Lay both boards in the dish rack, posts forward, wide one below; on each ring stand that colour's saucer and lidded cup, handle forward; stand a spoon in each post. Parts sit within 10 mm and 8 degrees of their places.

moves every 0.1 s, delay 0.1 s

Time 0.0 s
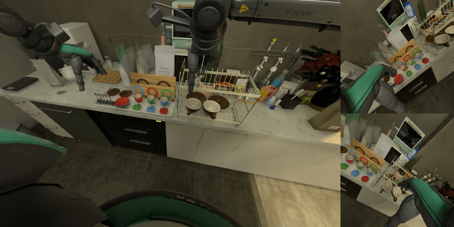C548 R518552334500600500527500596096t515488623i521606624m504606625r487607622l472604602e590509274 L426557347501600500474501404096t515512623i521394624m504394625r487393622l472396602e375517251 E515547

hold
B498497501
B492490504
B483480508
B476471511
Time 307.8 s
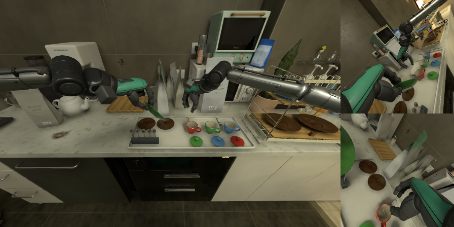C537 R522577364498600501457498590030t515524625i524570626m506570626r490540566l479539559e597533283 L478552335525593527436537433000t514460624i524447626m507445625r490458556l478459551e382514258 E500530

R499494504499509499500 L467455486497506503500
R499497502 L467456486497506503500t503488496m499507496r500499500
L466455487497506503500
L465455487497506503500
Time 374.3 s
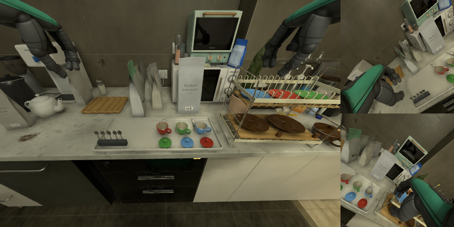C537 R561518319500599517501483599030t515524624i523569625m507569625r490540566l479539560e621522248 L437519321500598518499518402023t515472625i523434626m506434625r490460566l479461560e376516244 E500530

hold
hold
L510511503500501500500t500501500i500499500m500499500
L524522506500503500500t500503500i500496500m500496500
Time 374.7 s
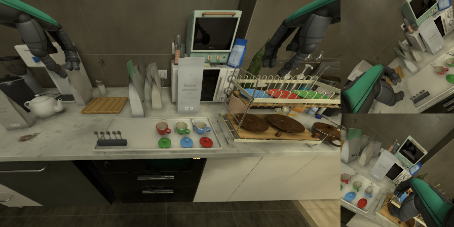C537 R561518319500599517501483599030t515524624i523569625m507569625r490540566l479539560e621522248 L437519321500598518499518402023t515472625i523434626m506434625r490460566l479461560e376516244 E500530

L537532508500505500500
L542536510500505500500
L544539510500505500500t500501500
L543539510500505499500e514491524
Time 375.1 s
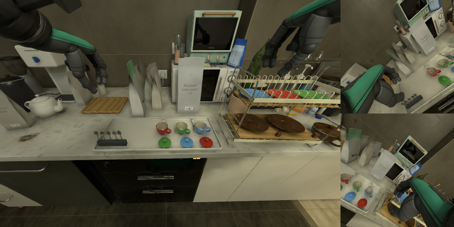C537 R561518319500599517501483599030t515524624i523569625m507569625r490540566l479539560e621522248 L452532324501599517493517402030t515475625i523430626m506430625r490460566l479461560e378515249 E500530

L543539510500506499500e516490525
L543539510500506499500e520490528
L544539511500506500500
L544538511501505500500
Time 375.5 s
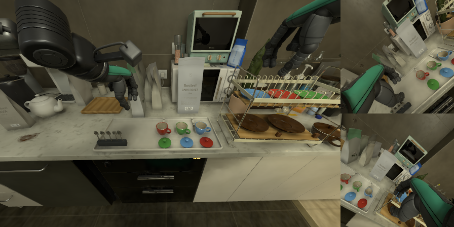C537 R561518319500599517501483599030t515524624i523569625m507569625r490540566l479539560e621522248 L469547328502599517486517402030t515475625i523430626m506430625r490460566l479461560e385511260 E500530

L543539511501505499500
L543539511501505499500e532500534
L543539511500505499500e533502533
L543538511500505500500e536506533
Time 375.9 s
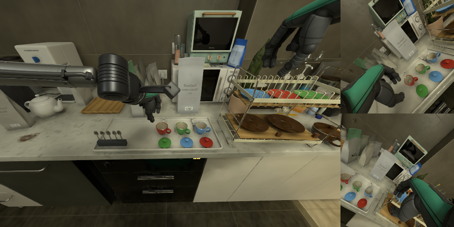C537 R561518319500599517501483599030t515524624i523569625m507569625r490540566l479539560e621522248 L487563332504599517479517404030t515475625i523430626m506430625r490460566l479461560e396510274 E500530

L543538511500506500500e537510531
L543538511501506500500
L543538511501505499500
L541536511501505499500
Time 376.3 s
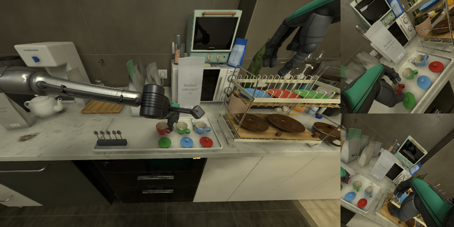C537 R561518319500599517501483599030t515524624i523569625m507569625r490540566l479539560e621522248 L506580337505599516471517406030t515475625i523430626m506430625r490460566l479461560e415515289 E500530

L534530509501504499500e531515517
L525521507501503500500
L513511504
hold
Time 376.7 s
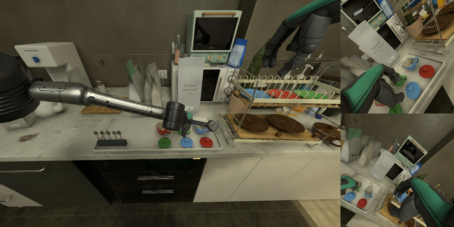C537 R561518319500599517501483599030t515524624i523569625m507569625r490540566l479539560e621522248 L517590340505599516466517407030t515475625i523430626m506430625r490460566l479461560e425520294 E500530

hold
hold
hold
hold
hold
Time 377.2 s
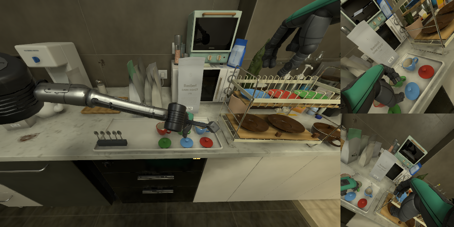C537 R561518319500599517501483599030t515524624i523569625m507569625r490540566l479539560e621522248 L517590340506598516466517407030t515475625i523430626m506430625r490460566l479461560e426521294 E500530

hold
L500499500
L500499501
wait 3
L501502500500495499500
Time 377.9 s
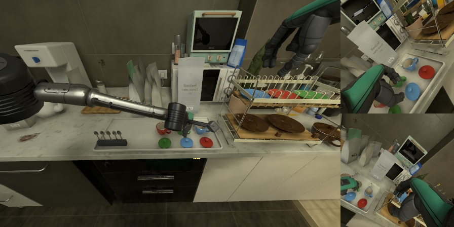C537 R561518319500599517501483599030t515524624i523569625m507569625r490540566l479539560e621522248 L517590340506598517466517407030t515475625i523430626m506430625r490460566l479461560e426521294 E500530

L502505501500490499500
L503508503500486500500
L503510504500483501500
L503511504500481500500e526504505
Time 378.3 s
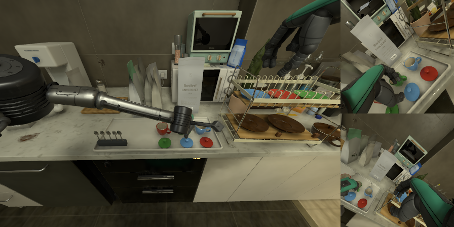C537 R561518319500599517501483599030t515524624i523569625m507569625r490540566l479539560e621522248 L518593341504598517480517404030t515475625i523430626m506430625r490460566l479461560e430522295 E500530

L503510504500481500500e526505504
L503510504500481500500
L504511503500481500500
L504511504500481500500
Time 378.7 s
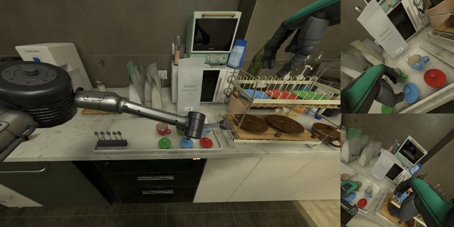C537 R561519319500599517501483599030t515524624i523569625m507569625r490540566l479539560e621523248 L519598343500599517506517402030t515475625i523430626m506430625r490460566l479461560e439525297 E500530

L503511505500481501500
L503514504500484501500
L503517502500487500500
L501520501
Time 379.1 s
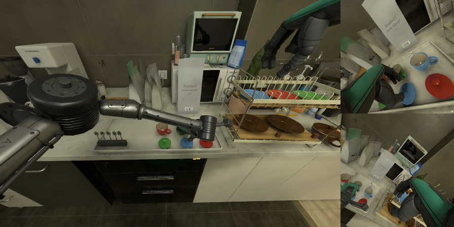C537 R561519319500599517501483599030t515524624i523569625m507569625r490540566l479539560e621523248 L520603344495599516530517406030t515475625i523430626m506430625r490460566l479461560e449531298 E500530

L500519500500497500500e504519501
L499513500e500515501
hold
hold
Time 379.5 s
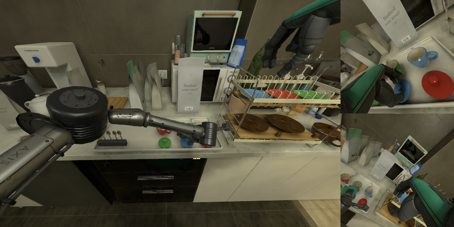C537 R561518319500599517501483599030t515524624i523569625m507569625r490540566l479539560e621522248 L521609344494599516534517407031t515476625i523430626m506430625r490460566l479461560e452537298 E500530

hold
Lt500496500i500503500m500503500
Lt500494500i500505500m500505500
Lt500494500i500506500
Lt500495500i500506500m500505500
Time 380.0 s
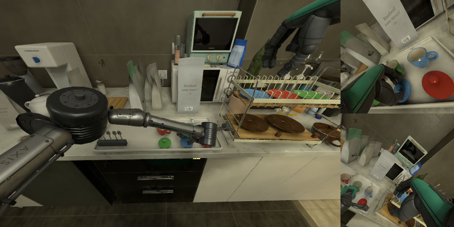C537 R561518319500599517501483599030t515524624i523569625m507569625r490540566l479539560e621522248 L521609344494599516534517407023t515472625i523434626m506434625r490460566l479461560e452538298 E500530

Lt500495500i500506500m500505500
Lt500495500i500506500m500505500
Lt500495500i500506500m500505500
Lt500499500i500506500m501500500
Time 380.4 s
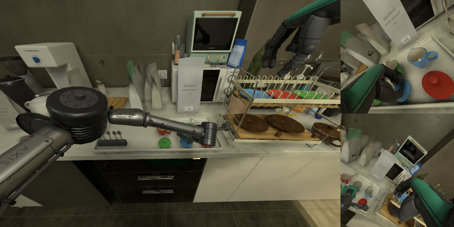C537 R561519319500599517501483599030t515524624i523569625m507569625r490540566l479539560e621522248 L521609344494599516534517407013t515467625i524441626m506439626r490460566l479461560e452537298 E500530

L500500500t500494498i500503499m500503499
Lt501486495i499505497m500506497r500500498l500500498
Lt501484494m499507496r500500497l501500497
Li499505498r500500497
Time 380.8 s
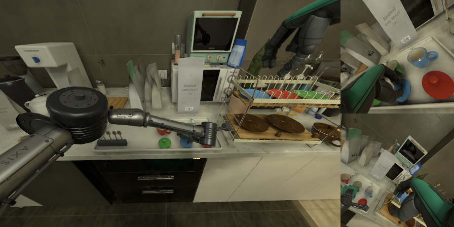C537 R561519319500599517501483599030t515524624i523569625m507569625r490540566l479539560e621522248 L520609344494599516534517407010t516465624i524443625m506439626r490460565l478461559e452537298 E500530

Lt501487496m500508497r500500497l501499497
Lt500488496r500500497
Li498506498r500500497l500500498
Lr500500497l500500498
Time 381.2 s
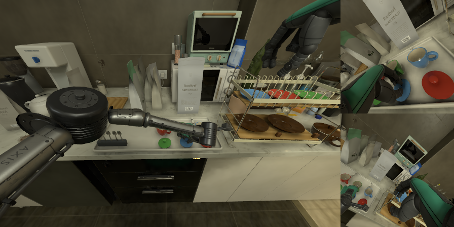C537 R561518319500599517501483599030t515524624i523569625m507569625r490540566l479539560e621522248 L521609344494599516534517407009t516465624i524443625m506439626r490460561l479460555e452538298 E500530

hold
Lr500499497l500499498
L500492500
L500478500
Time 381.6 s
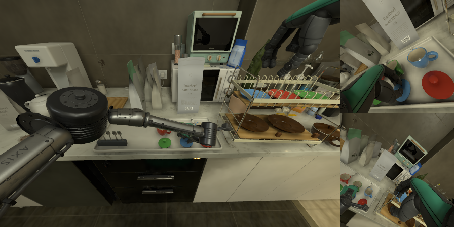C537 R561519319500599517501483599030t515524624i523569625m507569625r490540566l479539560e621522248 L521609344494599516534517407010t516465624i523443625m506439626r490459558l479459553e452538298 E500530

L500464501501500500500t501488496r499499499l500499499
L500455501
L501451502500501500500t501487496r500498499l500499499e495475498
L503449505500503500500t501485495i499507498m499509496e496474497
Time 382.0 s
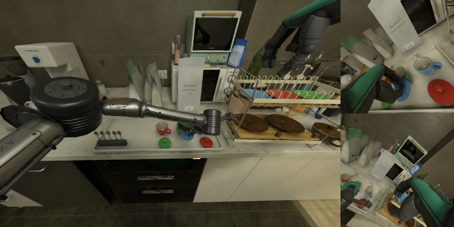C537 R561518319500599517501483599030t515524624i523569625m507569625r490540566l479539560e621522248 L521594345495598516534517408010t516465624i523443625m506439626r490458556l478458551e450532298 E500530

L507456513500508501500t501483494i499508497m499510495e497480497
L513470523500514501500t501482494e500489498
L518484530500518500500e501497499
L520491532500519499500e503502500
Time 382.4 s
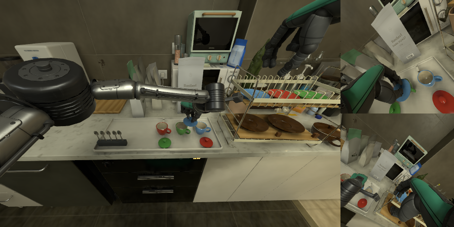C537 R561518319500599517501483599030t515524624i523569625m507569625r490540566l479539560e621522248 L525579351496599517521517404008t516465624i524444625m506440625r490457556l478458551e449524297 E500530

L519493532501519499500
L518495531501519500500
L516495526501517500500
L512497519501513500500
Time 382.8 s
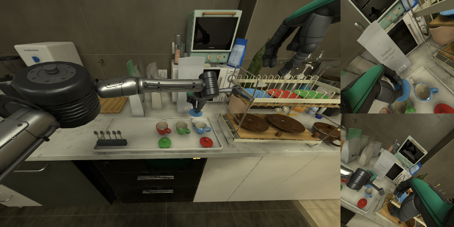C537 R561518319500599517501483599030t515524624i523569625m507569625r490540566l479539560e621522248 L532576363500599517495517402008t516465624i524444625m506440625r490457556l478458551e451525297 E500530

L507498512501508499500
hold
L501500501
hold
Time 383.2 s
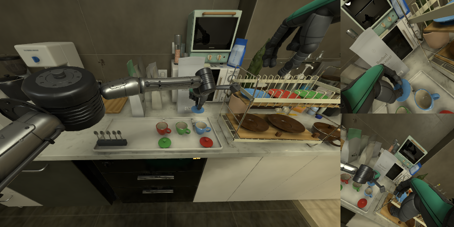C537 R561518319500599517501483599030t515524624i523569625m507569625r490540566l479539560e621522248 L535575368502598518486518403008t516465624i524444625m506440625r490457556l478458551e453527297 E500530

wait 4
L500500499
hold
hold
hold
L505509497498500500500
L509519493497500500500e507517501
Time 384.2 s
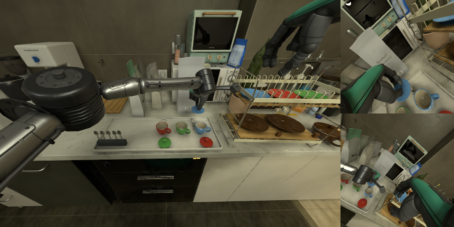C537 R561518319500599517501483599030t515524624i523569625m507569625r490540566l479539560e621522248 L535576367503598518486518403008t516465624i524444625m506440625r490457556l478458551e453528297 E500530

L514530489495500500500e510530501
L514534489495500499500e512536501
L512532491496500499500e510532499
L507525494
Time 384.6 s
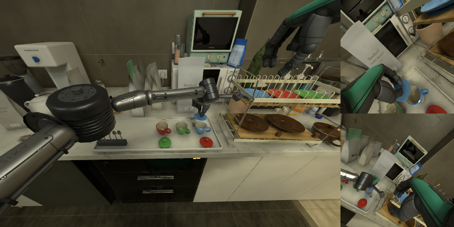C537 R561518319500599517501483599030t515524624i523569625m507569625r490540566l479539560e621522248 L540586364503599512486512402008t516465624i524444625m506440625r490457556l478458551e457537297 E500530

L503519497
L501515498500500500500
L500508499
L500503500
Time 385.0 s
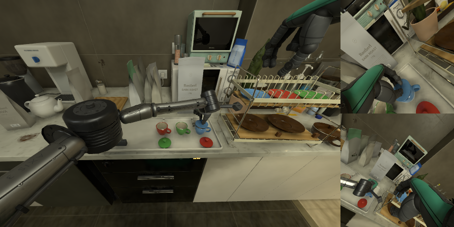C537 R561518319500599517501483599030t515524624i523569625m507569625r490540566l479539560e621522248 L542595362503599510486511402008t516465624i524444625m506440625r490457556l478458551e459544297 E500530

hold
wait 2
L499500500
L499502500
L500503500
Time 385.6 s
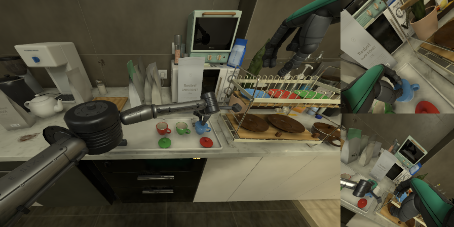C537 R561518319500599517501483599030t515524624i523569625m507569625r490540566l479539560e621522248 L541596362503599510486511402008t516465624i524444625m506440625r490457556l478458551e459544297 E500530

L500503499
L500503499
L500503500
L500499500
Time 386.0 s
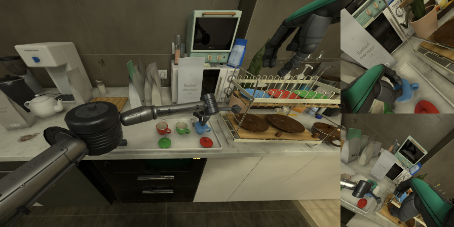C537 R561518319500599517501483599030t515524624i523569625m507569625r490540566l479539560e621522248 L542597362503599510486511402008t516465624i524444625m506440625r490457556l478458551e459545297 E500530

hold
hold
hold
hold
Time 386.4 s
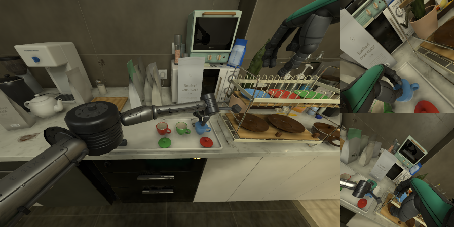C537 R561518319500599517501483599030t515524624i523569625m507569625r490540566l479539560e621522248 L542597362503599510486511402008t516465624i524444625m506440625r490457556l478458551e459545297 E500530

hold
Lt501485495i498506498m500507497
Lt500494498i499502499m500503499
Lt500501500i500499500m500499500
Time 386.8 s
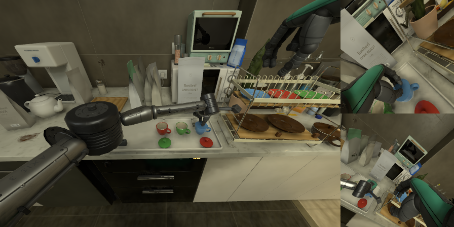C537 R561518319500599517501483599030t515524624i523569625m507569625r490540566l479539560e621522248 L542597362503599510486511402009t516465624i524444625m506439625r490457556l478458551e459545297 E500530

Lt500501500m500499500
Lt500501500i500498500m500498500
Lt500502500i500498500m500498500
Lt500505500i500494500m500495500r500500501l500500501
Lt500510500i500488500m500490500r500502504l500502503
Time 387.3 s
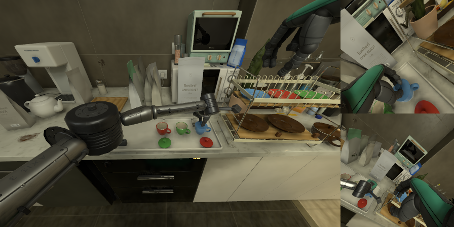C537 R561518319500599517501483599030t515524624i523569625m507569625r490540566l479539560e621522248 L542597362503599510486511402014t515468624i524441625m506437625r490457556l478458551e459545297 E500530

Lt500514500i500483500m500485500r500501503l501503504
Lt500517500i500482500m501483500r500502506l500501504
Lt500517500i500482500m501483500l500500502
Lt500518500i500483500m500483500r499500504l500500502
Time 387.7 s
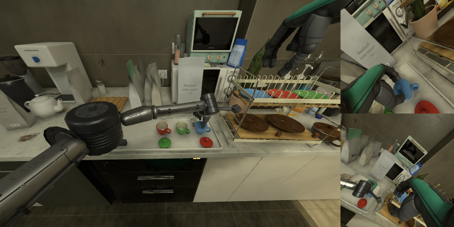C537 R561518319500599517501483599030t515524624i523569625m507569625r490540566l479539560e621522248 L542597362503599510486511402045t515482625i524424625m506421625r490459560l478460555e459545297 E500530

Li500488500m500489500r500500502
Lm500496500r500500502l500500502
Lr500500502
hold
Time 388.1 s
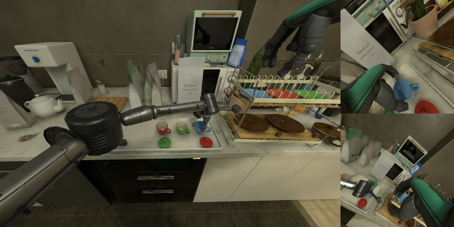C537 R561518319500599517501483599030t515524624i523569625m507569625r490540566l479539560e621522248 L542597362503599510486511402079t515500625i524407625m506405625r490460564l478460557e459545297 E500530

Lr500500501l501500501
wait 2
L500497500l500501501
L500493500
L500491500498499500500
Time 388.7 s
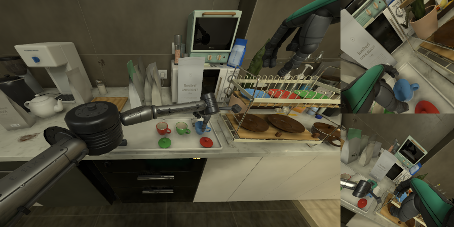C537 R561518319500599517501483599030t515524624i523569625m507569625r490540566l479539560e621522248 L542596362503599510486511402080t515500625i524406625m506406625r490460566l479461559e459545297 E500530

L500491500496499501500
L500492501495499502500
L500493501495499502500
L500495501496499501500
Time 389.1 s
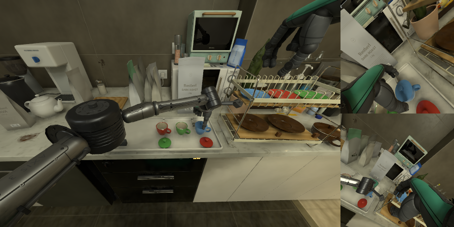C537 R561518319500599517501483599030t515524624i523569625m507569625r490540566l479539560e621522248 L542593362501600505487505401080t515500625i524406625m506406625r490460566l478461560e460543296 E500530

L499496501497499501500
L500497500498499501500
L500497500498499501500
L500498500
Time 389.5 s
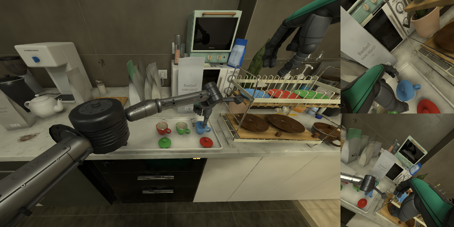C537 R561518319500599517501483599030t515524624i523569625m507569625r490540566l479539560e621522248 L542592362500600501489501401080t515500625i524406625m506406625r490460566l478461560e463542296 E500530

hold
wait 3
L500510500
L499520501500501500500
L499526501
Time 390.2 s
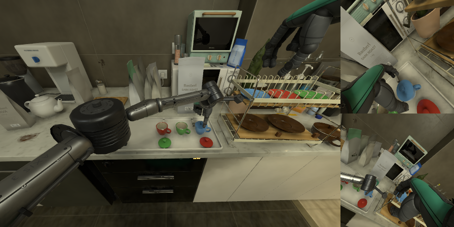C537 R561518319500599517501483599030t515524624i523569625m507569625r490540566l479539560e621522248 L541594363500600500489500401080t515500625i524406625m506406625r490460566l478461560e464544296 E500530

L499524501
L500521499
L500518499
L500511499
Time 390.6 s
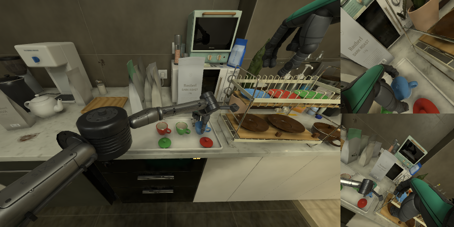C537 R561518319500599517501483599030t515524624i523569625m507569625r490540566l479539560e621522248 L541602363500600500488500401080t515500625i524406625m506406625r490460566l478461560e464548295 E500530

L500505500
hold
hold
hold
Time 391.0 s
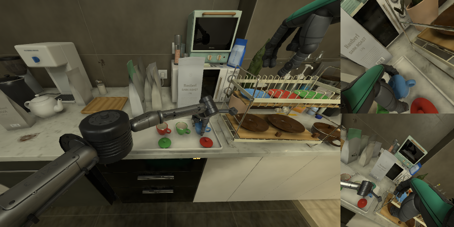C537 R561518319500599517501483599030t515524624i523569625m507569625r490540566l479539560e621522248 L541605363500600500488500401080t515500625i524406625m506406625r490460566l478461560e464549295 E500530

hold
hold
L500499500
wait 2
Lt500496500i500506500m500506500
Lt500490500i500512500m500511500
Lt500489500i500512500m500512500
Lt500490500i500511500m500512500
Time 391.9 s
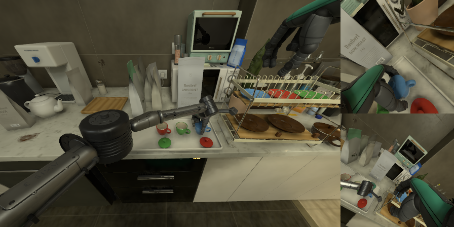C537 R561518319500599517501483599030t515524624i523569625m507569625r490540566l479539560e621522248 L541605363500600500488500401065t515494625i524415625m506414625r490460566l478461560e464549295 E500530

Lt500491500i500505500m500505500
Lt500499500i499501500m500501500
Lt500490499i499504500m500504499r500500498l501500498
Lt501482498i499509499m500509498r500500497
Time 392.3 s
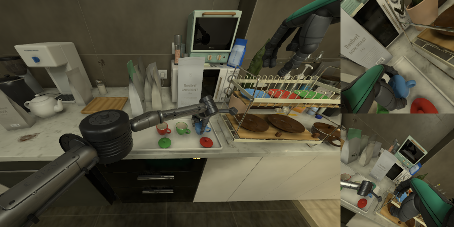C537 R561518319500599517501483599030t515524624i523569625m507569625r490540566l479539560e621522248 L541605363500600500488500401056t515490625i524420625m506419626r490460566l478461560e465549295 E500530

Lt501479497i499510499m500510498r500500497l501500497
Lt501477496i499513498m500513497r500500497
Lr500500497l501500497
Lr500500497
Lr500500497l500500498
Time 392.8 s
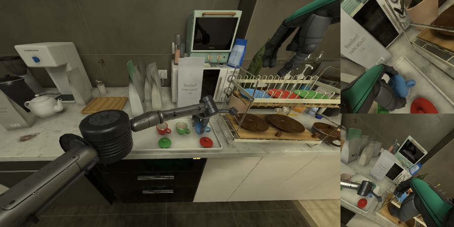C537 R561518319500599517501483599030t515524624i523569625m507569625r490540566l479539560e621522248 L541605363500600500488500401053t515488624i524421625m506420625r490460562l479461556e464549295 E500530

Lr500500497l500500498
hold
L500497500r500499498l500499498
L500488500
